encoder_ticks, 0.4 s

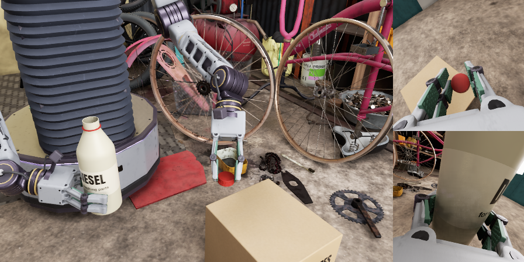R joints 10 5 -15 47 -68 54 -126, 543 -32 304, 46 87 -17, 88 -47 -1, 79. L joints 14 14 -11 69 -135 43 137, 683 222 359, 59 -38 -71, -54 -84 0, 38. Torso joints 68. Camera 1175 -122 803, -77 41 -49, 47 88 0
2157,2100,1881,2578,1280,2665,613,79,2211,2204,1926,2829,510,2542,3611,38,68

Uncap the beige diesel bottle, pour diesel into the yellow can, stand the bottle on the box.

2156,2101,1881,2581,1280,2665,614,68,2282,2178,1931,2613,612,2441,3457,29,68
